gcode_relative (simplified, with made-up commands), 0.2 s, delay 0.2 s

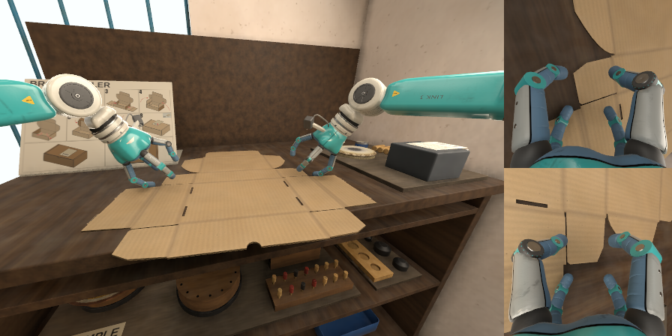R 649 -199 34, 35 47 -81, 82 -57 2, 72, tips 0 -43 123, 43 0 123, 0 43 123, -41 0 123. L 618 187 35, 40 -43 -81, 56 -58 59, 71, tips 0 43 123, 42 0 123, 0 -41 124, -43 0 123. Base. Head -5 21. Camera 171 -8 203, 93 -7 -35, -8 -100 0

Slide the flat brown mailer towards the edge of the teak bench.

T1 G91 G1 X-16.1 Y5.4 Z0.2 A-0.3 B-0.1 C1.3 S72.3
T1 M100 (ring) -1.2 0.0 -0.2
T2 G91 G1 X-24.2 Y5.2 Z0.4 A0.1 B0.2 C1.2 S84.3
